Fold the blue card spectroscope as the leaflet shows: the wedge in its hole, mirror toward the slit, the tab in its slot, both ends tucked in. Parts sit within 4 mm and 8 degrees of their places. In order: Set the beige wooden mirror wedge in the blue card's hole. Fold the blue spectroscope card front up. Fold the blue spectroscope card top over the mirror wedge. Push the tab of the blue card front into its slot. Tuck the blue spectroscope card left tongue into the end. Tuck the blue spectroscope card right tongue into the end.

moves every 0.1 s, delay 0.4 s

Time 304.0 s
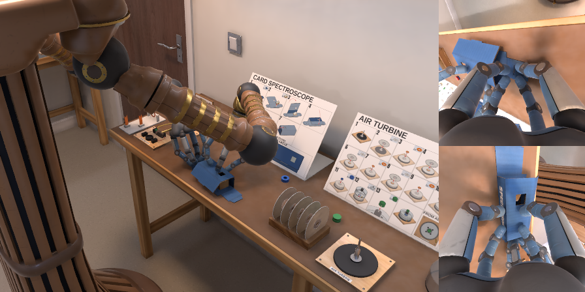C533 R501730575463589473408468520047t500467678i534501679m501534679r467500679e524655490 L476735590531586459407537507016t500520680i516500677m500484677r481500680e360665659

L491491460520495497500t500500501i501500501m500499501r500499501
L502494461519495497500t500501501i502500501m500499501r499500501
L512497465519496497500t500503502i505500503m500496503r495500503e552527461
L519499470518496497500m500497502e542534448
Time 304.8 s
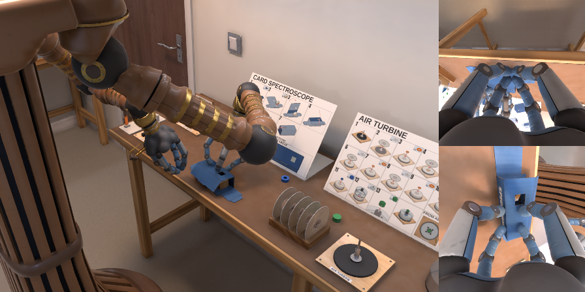C533 R501730575463589473408468520047t500467678i533501679m500533679r467500679e524655490 L464727565541591507410540517010t500515678i515500678m500486678r486500678e371677645

Ri500498500r500499500 Le501505486
L500499502502500498500
Rt500500501 L499500501
L499500500
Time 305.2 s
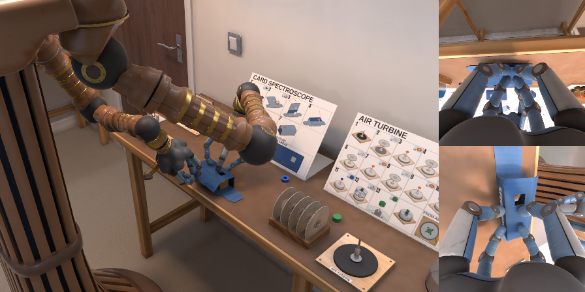C533 R501730574463589473408468520046t500467678i533500679m500533679r467500679e524655490 L476731557543585531410538522012t500516679i516500678m500484679r484500679e380693616

Rr500501500
Rt500501500i499500500m499500500
L498500501
Rm499500500
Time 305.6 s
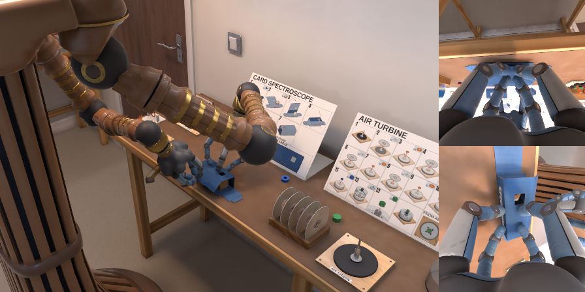C533 R501730575463589473408468520046t500467679i533499679m500532679r467499679e524655490 L477731558545583533411539522012t500516679i516500678m500484679r484500679e380694612

hold
Rt500500499
Ri499500500
hold
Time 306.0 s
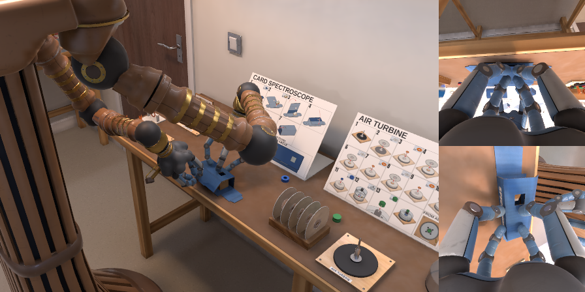C533 R501730574463589473408468520045t500467679i533499679m500533679r467500679e524655490 L477731558545583533411539523012t500516679i516500678m500484679r484500679e380694612

R498500499501500499500 L500503501
R496499497502500497500 L502510502501499499500
R494499496503500496500t500501500i500501500m499500500 L504512504501499498500
R495498497503500496500 L505509505
R497498499503500497500 L506507506
R498499499502500498500 L506505506
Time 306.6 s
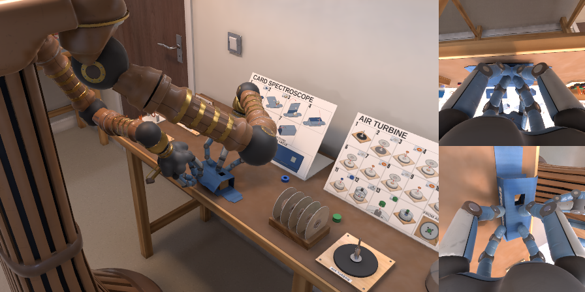C533 R501730574464590474407469520046t500467679i532500679m500533679r467500679e524655490 L477732558545583534411539522012t500516679i516500678m500484679r484500679e380694613

R497500499501500498500 L506504506
R497500499501500498500r501500500 L506503506r499499500
R497500499501500498500m500501500 L505503505
R497500498501500498500 L504504504m498497501r498498501
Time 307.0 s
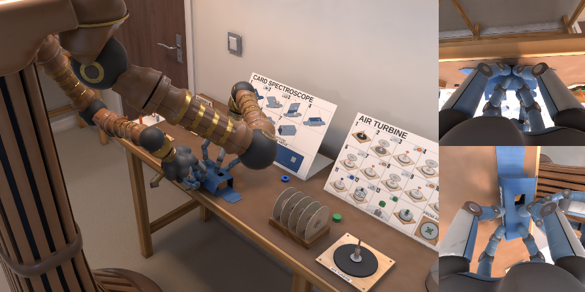C533 R500729573469592478406473519045t500467679i532500679m499532679r467500679e524656486 L480736560546582534411540522012t500516679i516500678m500485679r484501679e380694613

R497500498501500498500 L503504504
R497501499t500501500m501500500r502501499 L503503504m498495502r497497502
L504503505m497494503r495497502
R497501498r502502499 L505503506r494497503
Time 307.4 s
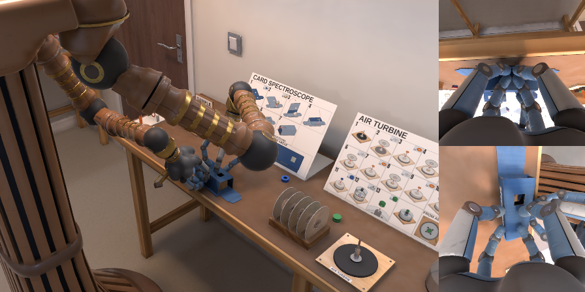C533 R499730573472594479405475518045t500467679i532500679m499532679r467499679e524656484 L483738562546582534411540522010t500516679i516500678m501486678r485501678e380694613

Rr502503499 Lm497492504r494497503
R496502498 L504501506r493496503
Rt500503499r503504499 L504501506m496491505r493496504
R495502497 L505501506m495490505r492496504
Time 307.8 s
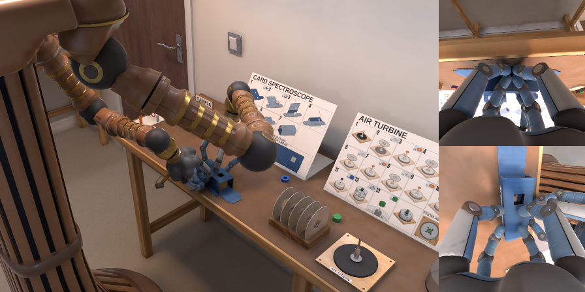C533 R499730573473594480404477518047t500466679i532500679m500533679r466498679e524656483 L484739563546582534411540522009t500516679i516500678m501487677r487501677e380694613

Rr503505499 Lm495489505r491495504
Rr504505499 Lm494488505r490494505
Rt500504499r504506499 Lm494487506
L504501507m494486506r489493505
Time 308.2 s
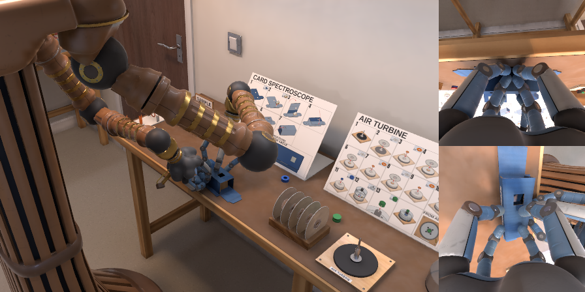C533 R499730573474594480404477518047t500466679i532500679m500533679r466498679e524656483 L485739563547582534412541523008t500516679i516500679m502488677r487502677e381693614

Rr505507499 Lm493485506r488493505
R494502497t500505499 Lm493484506r488493506
R493502496 L505501507m493483506r487492506
R492502496r505508499 Lm493483507r486492506
Rt500505498r506508499 Lm492482507
Lr485492506
Rr506509498 L506501508m492481507r485492507
Rt500506498r507509498 Lm491480508r484492507
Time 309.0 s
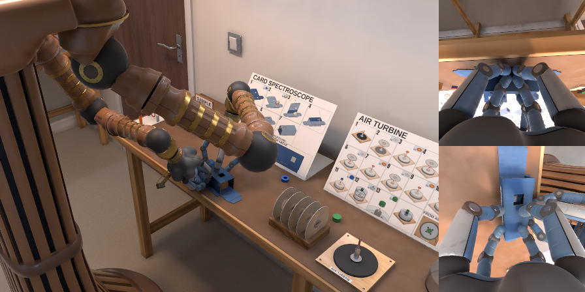C533 R500730573474595481404477518047t500466680i532500679m500533679r466498679e524656483 L485739563546582534412541523009t500516679i516500679m502488677r487501677e381693614

Rr507510498 Lr483491507
Rt500507497 Lm491479508
L504501508502499497500m491479508r482491507
R492503497r507511497 L503502507506499492500m491478508
Rr508511497 L503501506507499491500r481492507
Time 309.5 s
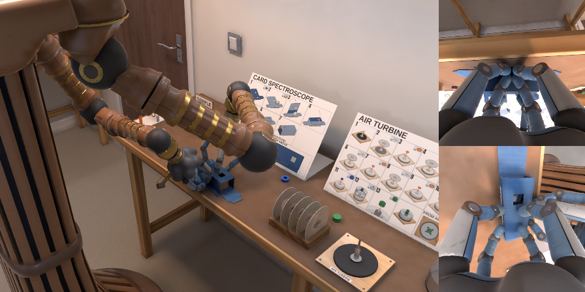C533 R500730573474595481404478518047t500466679i532500679m500533679r466498679e524656483 L485739563546582534411541523010t500516679i516500679m501487677r487501678e381693614

Rt500507498 Lm491478508
Ri500499500 Lm491478508r481492508
Rr508510497 Lt500502501m491478508
Lr481493508
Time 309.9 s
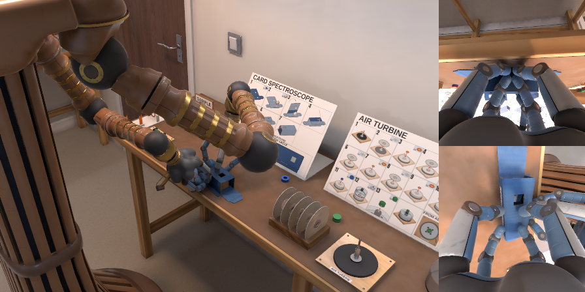C533 R500730573474595481404478518046t500467679i532501679m500533679r466499679e524656483 L485740563550578537414544524010t500516679i516500679m501486678r486500678e380693614

Rt500506498i501499500 Lm491477508r480493507
Lt500503501
R491505496r509510496 Lm492477508
R491507495 Lr480493507
R490509495
R489510495i500499501m499500501 Lt500503502m492476508
R489510494499499502500 Lr480493507
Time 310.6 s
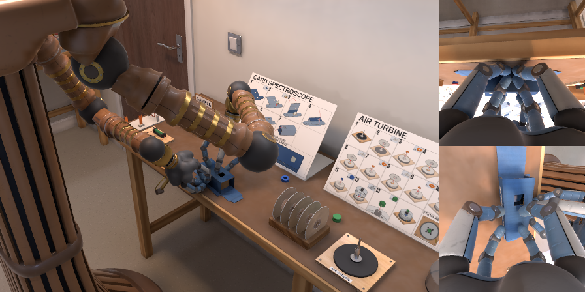C533 R500730573474595481404478518046t500468679i533500679m500533679r466500679e524656483 L485740563553575539415547525011t500515678i516500679m500485678r485500679e380693614

Lt500504502r480493507
Rm499499501r510511496
Rt500505498 Lr479493507
Ri500499502
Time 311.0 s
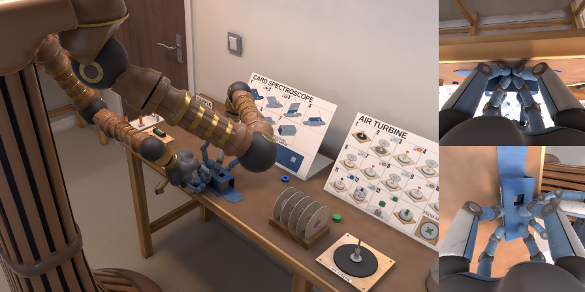C533 R500730573474595481404477518046t500468679i533500678m500533678r466500679e524656483 L484740563553575539415547525011t500515678i516500678m500484678r484500679e380693614

Rr511511496 Lt500505503m492476509
hold
R489511495 L506500508503499496500r479493508
R489513494t500506499 L506501508507499491500t500506503
Ri501499501m499500501r512512495 L506502509507500490500m491475509
R489514494 Lm491476508
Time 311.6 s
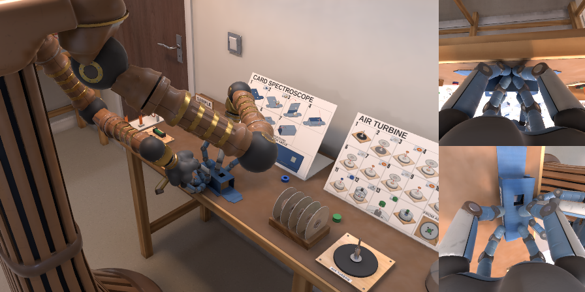C533 R500730573474595481404477518046t500467679i532500679m500533679r466499679e524656483 L484740563553575539415547525011t500515678i516500679m500484679r484500678e380693614

Lt500507503
Rt500505498 Li502501501
Rr513512495 Lt500508504
Li502501502r481493507
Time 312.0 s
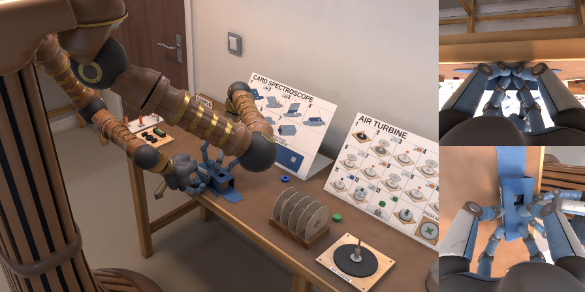C533 R500730573474595481404477518046t500468679i533500679m500533679r466499679e524656483 L484740563560567543420553529011t500514678i515499678m500484679r483500679e380693615

Lt500509504m491476507
Ri501498502
Li503501502
Lt500510505m491477508r481492507
R488514494r514512494 Li504501502
R487514493
Lr482492507
R487515493t500505499m498500501 Lt500511505i505502502
Rr515513494 Lm491478508
